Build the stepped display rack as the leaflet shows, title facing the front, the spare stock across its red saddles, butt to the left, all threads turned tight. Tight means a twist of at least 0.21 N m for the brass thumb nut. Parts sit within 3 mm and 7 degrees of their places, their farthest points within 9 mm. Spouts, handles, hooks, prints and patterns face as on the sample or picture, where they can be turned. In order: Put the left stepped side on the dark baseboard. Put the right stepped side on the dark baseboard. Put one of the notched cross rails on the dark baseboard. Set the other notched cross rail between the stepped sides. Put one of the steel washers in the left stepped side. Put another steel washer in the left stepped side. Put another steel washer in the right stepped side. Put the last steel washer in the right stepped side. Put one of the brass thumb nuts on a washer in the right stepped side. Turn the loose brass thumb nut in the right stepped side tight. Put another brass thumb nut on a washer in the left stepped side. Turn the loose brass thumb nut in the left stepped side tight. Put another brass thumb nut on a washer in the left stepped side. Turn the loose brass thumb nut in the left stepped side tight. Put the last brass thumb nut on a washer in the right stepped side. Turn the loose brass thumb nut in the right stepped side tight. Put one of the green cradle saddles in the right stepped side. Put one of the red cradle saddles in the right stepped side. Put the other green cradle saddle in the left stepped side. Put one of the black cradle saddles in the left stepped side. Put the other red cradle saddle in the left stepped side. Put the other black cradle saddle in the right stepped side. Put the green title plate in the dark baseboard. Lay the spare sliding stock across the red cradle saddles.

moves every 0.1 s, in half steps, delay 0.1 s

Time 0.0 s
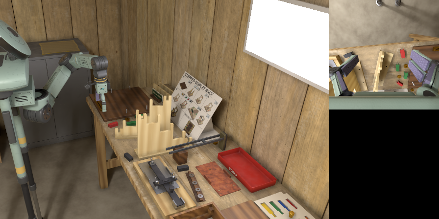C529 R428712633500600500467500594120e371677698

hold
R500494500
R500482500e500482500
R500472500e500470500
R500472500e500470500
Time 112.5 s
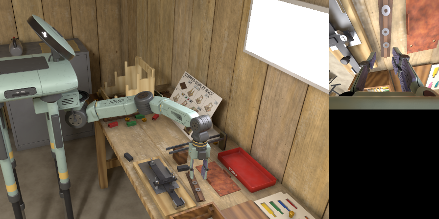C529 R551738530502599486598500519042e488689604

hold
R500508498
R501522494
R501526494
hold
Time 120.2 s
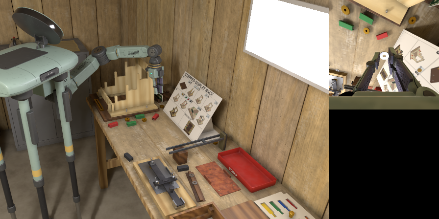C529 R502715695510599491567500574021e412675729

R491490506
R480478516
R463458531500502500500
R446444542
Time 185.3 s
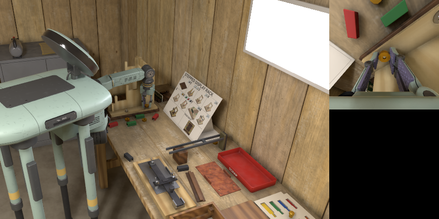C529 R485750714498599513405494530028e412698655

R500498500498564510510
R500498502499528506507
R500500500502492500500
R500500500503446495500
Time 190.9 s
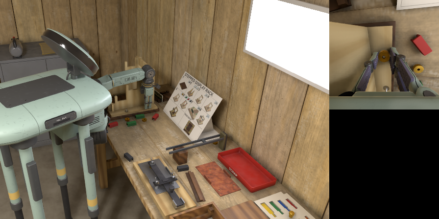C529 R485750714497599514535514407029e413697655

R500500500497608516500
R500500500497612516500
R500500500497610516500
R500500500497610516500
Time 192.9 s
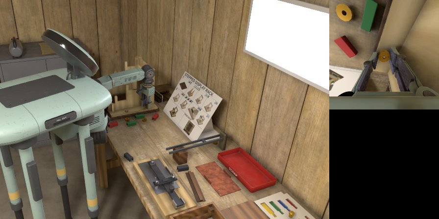C529 R485750714497599513429489570034e413697655

R500500500503416488500
R500500500503400486500
R500500500503398486500
R500500500503396486500
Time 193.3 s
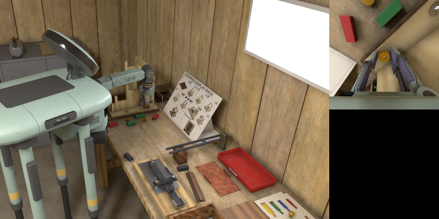C529 R485750714497599513403494523035e413698655

R500500500503394486500
R500500500503396486500
R500500500503398486500
R500500500503396484500
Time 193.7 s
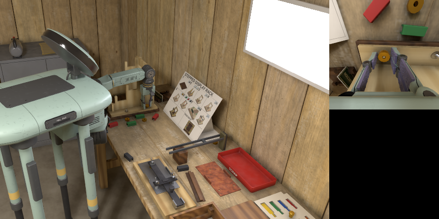C529 R485750714497599513415504448035e413697655

R500500500503394484500
R500500500503398486500e498504500
R500500500503396486500
R500500500503396486500
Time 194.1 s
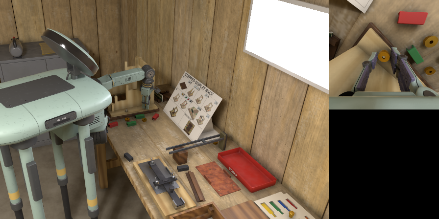C529 R485750714497599514476513404035e413697655

R500500500503398486500
R500500500503416488500
R500500500502436492490
R500500500501470496500
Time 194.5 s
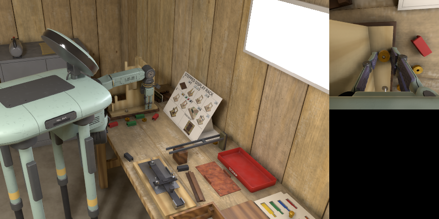C529 R485750714497599514546513412035e413697655

R500500500500508500500
R500500500499552506500
R502500500497586512500
R502500500497602514495
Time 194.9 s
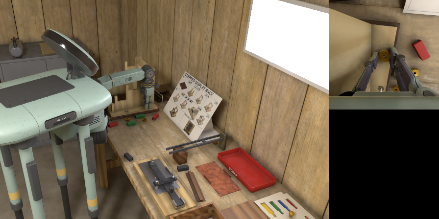C529 R485750714497599514544513411028e413697655

R502500500497604514500
R500500500497604514500
R500500498497606516500
R500500498497606516500
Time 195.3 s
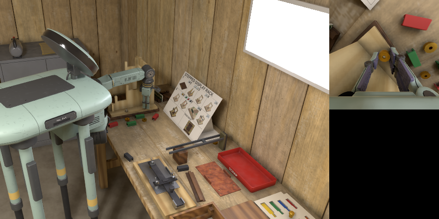C529 R485750714497599513470512405028e413697655

R500500498497606516500
R500500498497604514500
R500500498497604514500e500508502
R500498498497602516500
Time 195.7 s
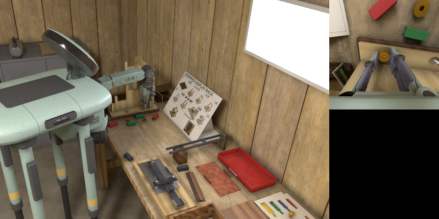C529 R485750714497599514411504455028e413697655

R500498498497604516500
R500498498497604516500
R498500498497600516500
R498500498499586514500
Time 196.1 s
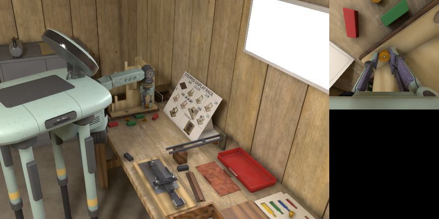C529 R485750714498599514405494529028e413698655

R498500498500566510510
R498498500499530506507
R498498500500492500500
R500500500501448494500
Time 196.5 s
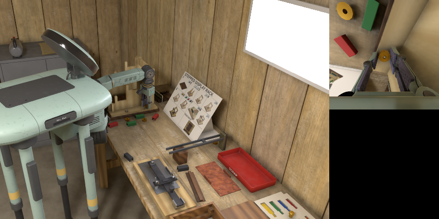C529 R485750714498599514429489569035e413698655

R500502500503412488500
R500500500503398486500
R500500500503396486500
R500500500503396486500
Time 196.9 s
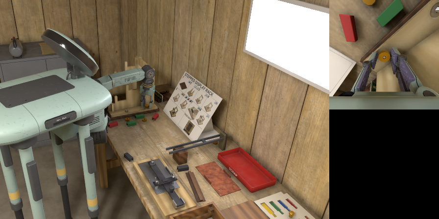C529 R485750714497599514402494521035e413697655

R500500500503394484500e502506502
R500500500503392484500
R500500500503392484500
R500500500503394486500
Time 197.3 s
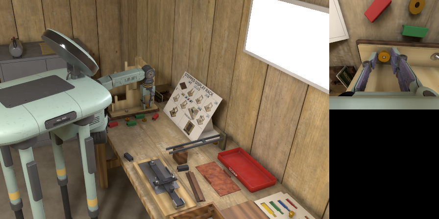C529 R485750714497599514416505446035e413698655

R500500500503394486500
R500500500503394484500
R500500500503398484500
R500500500503412488500
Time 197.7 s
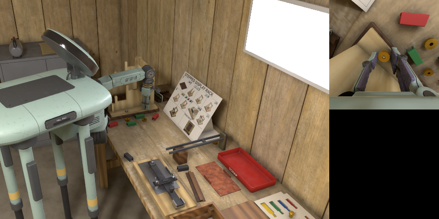C529 R485750714497599514480513403035e413697655

R500500500502434492500
R500500500501462494500
hold
hold
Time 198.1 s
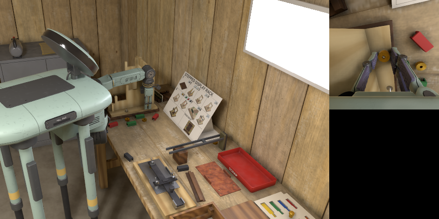C529 R485750714497599514530514406035e413697655

hold
R500500500500508502490
R500500500499520504500
R500500500498554508500
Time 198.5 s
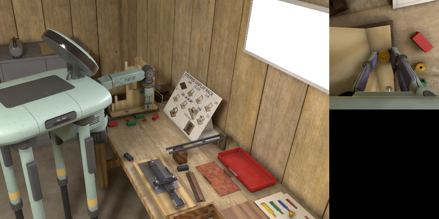C529 R485750714497599514529514405035e413697655

R500500500497588512500
R500500500497604514500
R500500500497604514500
R500500500497606516495
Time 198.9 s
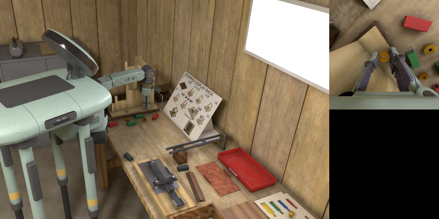C529 R485750714497599514473512404028e413697655

R500500500497604516500
R500498500497606514500
R500498500497604514500e502508502
R500498500497604516500
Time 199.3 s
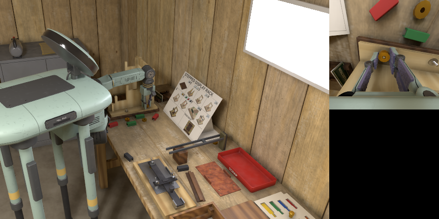C529 R485750714497599514412504453028e413697655

R500498500497606516500
R500500500497608516500
R500500500497602514500
R498500500497588512500
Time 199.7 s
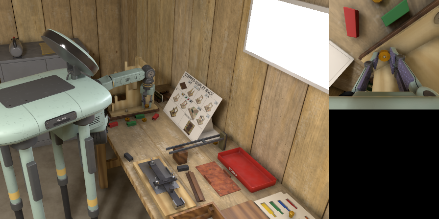C529 R485750714497599513404494528029e413698655

R498500500498568510506
hold
R502500500502498500500
R502500500503464497500
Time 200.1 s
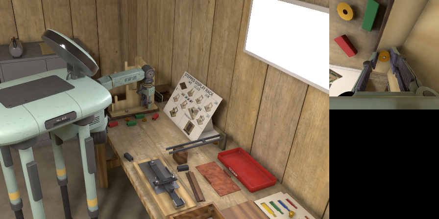C529 R485750714497599513429489569035e413698655

R500500500502442492500
R500500500502434490500
R500500500502434490500
R500500500502444492500
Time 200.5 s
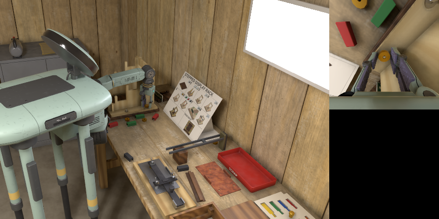C529 R485750714497599514408492539035e413698655

R500500500501458494490
R500500500500484498500
R500500500500510502500
R500500500499538506500
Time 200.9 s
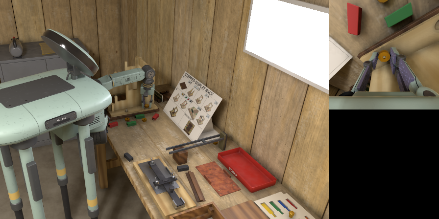C529 R485750714497599514401496510029e413697655

R500500500498558508490
R498500498498568510500
R498500500498568510500
R500498502498556508500
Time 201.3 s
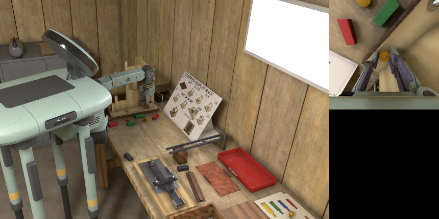C529 R485750714497599514411491545028e413698655

R500498502499544506500
R502498502501526504500
hold
hold
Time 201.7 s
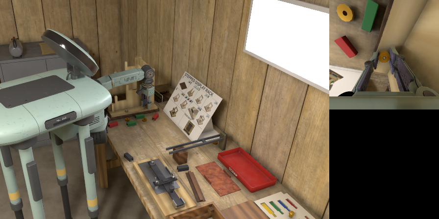C529 R485750714498599513430489571027e412698655

R502498502502502502510
R502498502502502502508
hold
hold
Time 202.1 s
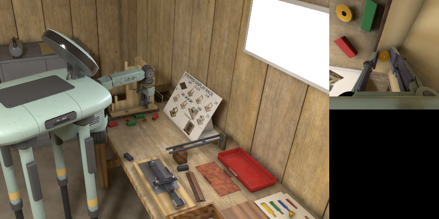C529 R485750714497599513431488572035e413697655

hold
hold
R500486498
R501472496500500498509
R501466494
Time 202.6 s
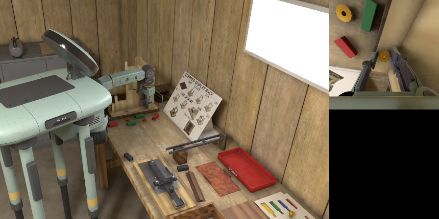C529 R485749714497599514431488572036e413697655

R504470493500498500500
R512476482498492500500
R522480466498488500500
R535480442500482498500e504490499
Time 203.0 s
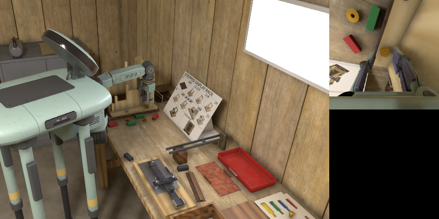C529 R486743712497599513429489570045e413694654

R547478422500476498500e510490500
R553480415498474498500
R558480412499474496500
R555482414498474498500
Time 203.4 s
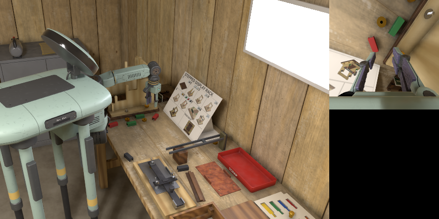C529 R496738697497599513419490557045e415691654

R558480410498474498500
R559482414499472496500
R561480417499472496500
R560480419499470496500
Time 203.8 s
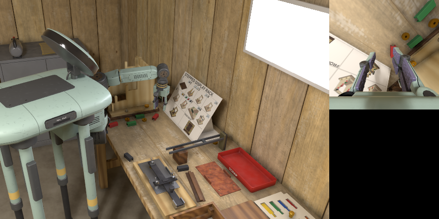C529 R508734678497599513409492540045e423687654

R565478418499470496500
R565478418501470496500
R562478419501470496500
R557480416500474498500
